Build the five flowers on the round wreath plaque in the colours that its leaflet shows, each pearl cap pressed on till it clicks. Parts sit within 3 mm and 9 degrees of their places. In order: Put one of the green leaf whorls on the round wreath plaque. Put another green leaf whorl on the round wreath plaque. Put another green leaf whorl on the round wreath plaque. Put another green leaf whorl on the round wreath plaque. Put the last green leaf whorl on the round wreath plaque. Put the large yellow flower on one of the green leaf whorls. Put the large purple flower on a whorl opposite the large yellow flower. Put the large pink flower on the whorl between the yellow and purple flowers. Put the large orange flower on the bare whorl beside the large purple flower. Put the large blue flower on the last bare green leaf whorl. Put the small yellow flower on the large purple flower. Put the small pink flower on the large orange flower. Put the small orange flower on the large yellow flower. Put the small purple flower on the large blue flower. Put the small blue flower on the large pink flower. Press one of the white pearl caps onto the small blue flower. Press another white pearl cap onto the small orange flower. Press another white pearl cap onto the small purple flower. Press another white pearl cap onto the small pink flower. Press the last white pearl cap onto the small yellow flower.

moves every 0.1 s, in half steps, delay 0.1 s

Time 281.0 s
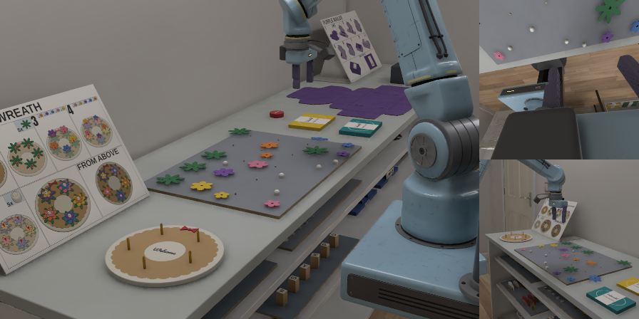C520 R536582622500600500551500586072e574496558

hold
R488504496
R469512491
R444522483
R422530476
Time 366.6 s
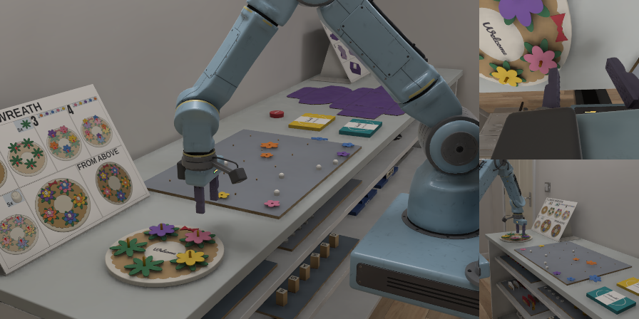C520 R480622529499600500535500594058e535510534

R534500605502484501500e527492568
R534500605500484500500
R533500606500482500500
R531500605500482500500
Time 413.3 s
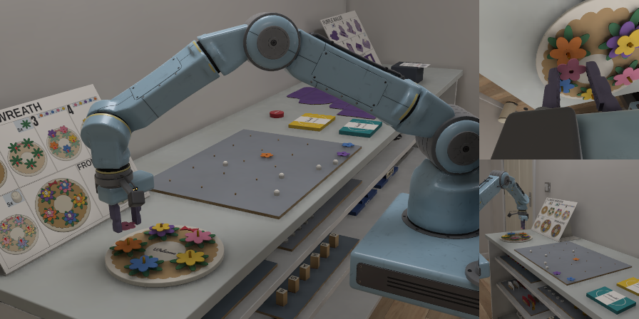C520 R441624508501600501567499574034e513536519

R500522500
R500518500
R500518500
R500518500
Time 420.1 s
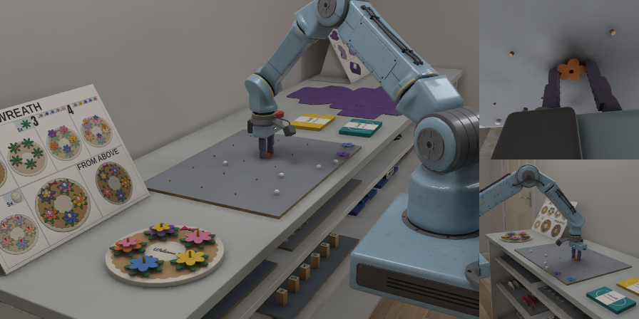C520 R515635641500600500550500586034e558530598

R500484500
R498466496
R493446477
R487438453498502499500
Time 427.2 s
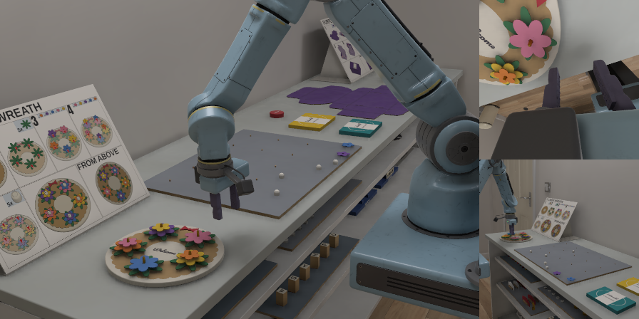C520 R490622521504600506563493577043e537508523

R558500588497494500500
R558500591498494499500
R558500591500494500500
R561500590500492500500
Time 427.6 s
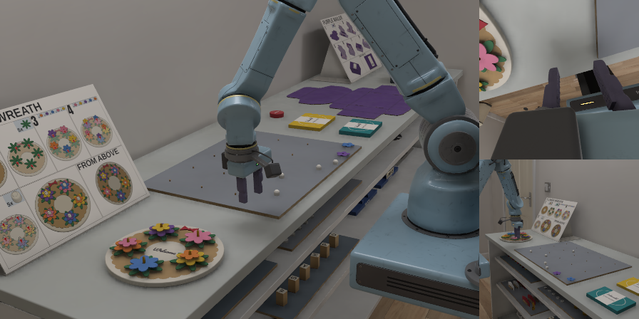C520 R503622541503600505560494580043e544503534

R559498589499492502500
R558500588499494502500
R558500588500494500500
R558500591498492499500
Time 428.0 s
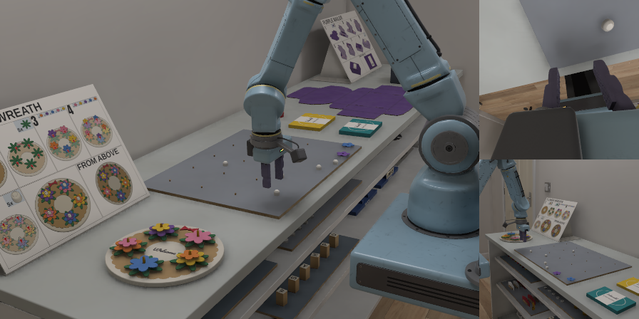C520 R516622560502600504555496583043e552500546

R559500592497492500500
R559500592499494502500
R559500589500494500500
R559500589500494500500
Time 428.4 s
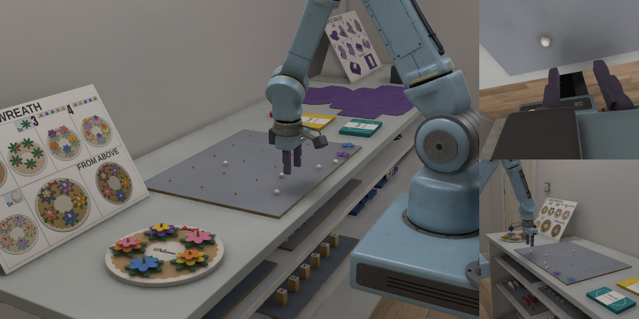C520 R529622579501600503551497586043e561499558

R558500591499494502500
R558500588499492502500
R558500588500492500500
R561498590500494500500
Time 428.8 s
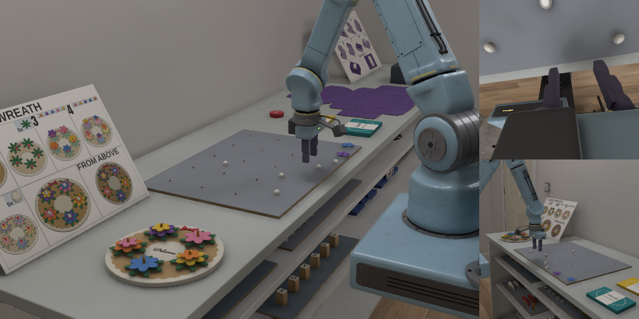C520 R542622599501600502546498589043e571500570

R559500589499494502500
R559500589499494502500
R556502589500496500500e552520547
R558504591500496500500
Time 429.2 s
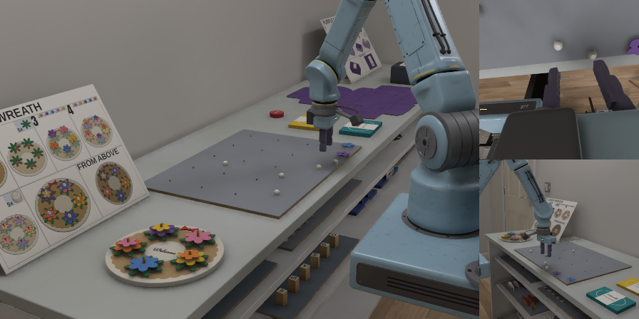C520 R554622618500600501541499591043e582503580

R559508589499496502500
R554512582500496500500
R541520561500496500500
R525524539
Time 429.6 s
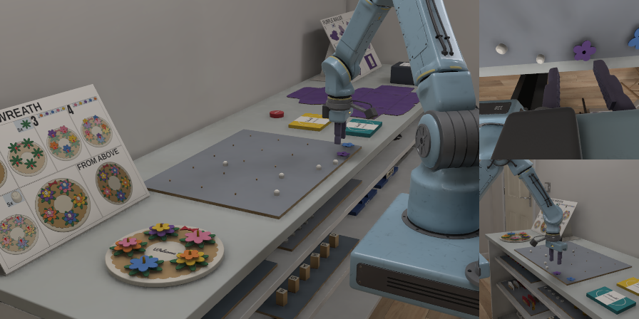C520 R567624636500600500539500592043e592509591

R512516517
hold
R500500500
hold
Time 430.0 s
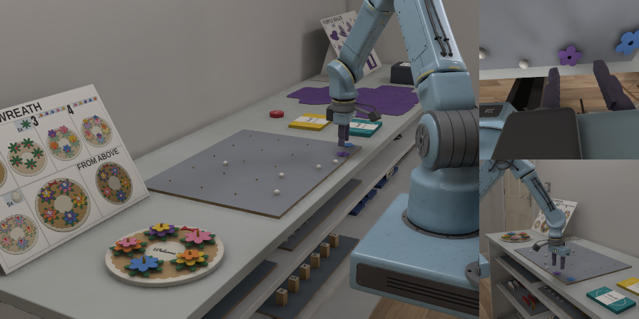C520 R569627640500600500538500592043e594512595

R500502500
R500516497
R499530494500502500500
R498532496
R500526497
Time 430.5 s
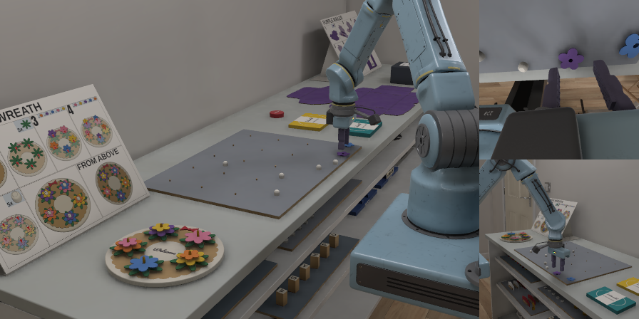C520 R569630639500600500539500592043e593514596

R498520499
R500516500
R500508503
R502502504
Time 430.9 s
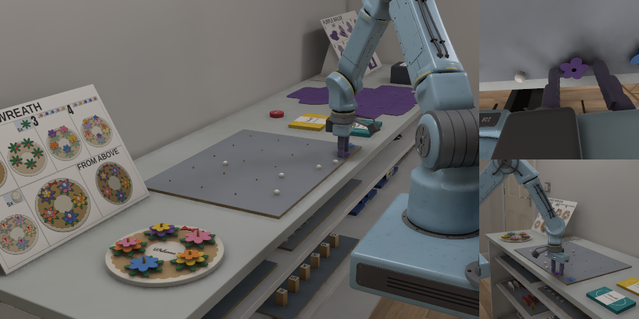C520 R569635639500600500539500592043e592517599

R502498504
hold
R500500500
R500500500500500500460
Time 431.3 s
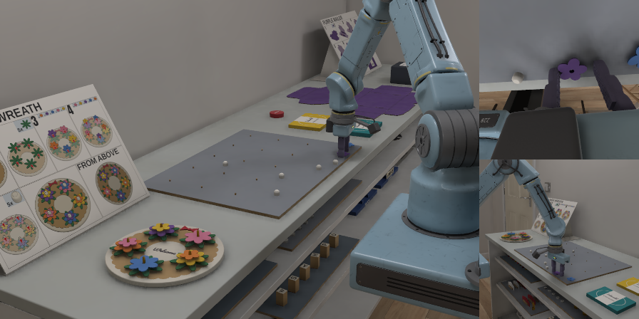C520 R569635640500600500539500592043e592517599

R500500500500500500460
R500500500500500500461
hold
hold
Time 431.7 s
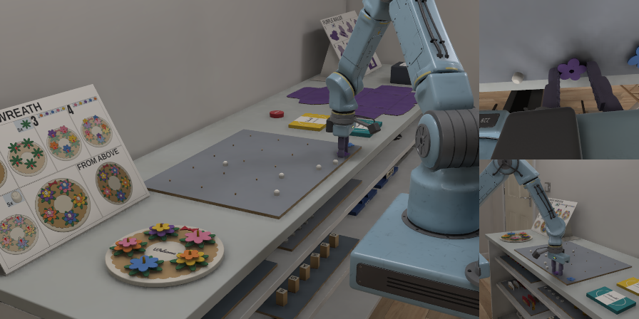C520 R569635640500600500539500592034e592517599

hold
hold
hold
R500484500
